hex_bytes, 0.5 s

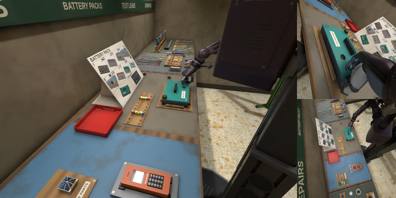R 241 423 817, 0 100 -1, -94 0 -35, 21, tips 8 15 92, 14 61 92, 5 36 63, -8 34 55, -18 33 50. Base. Camera 1266, -1 54 84, 100 1 0

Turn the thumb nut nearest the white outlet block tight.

5927897FC800800800C7A8007FB8068008008008008008008008008008008008007FC805804
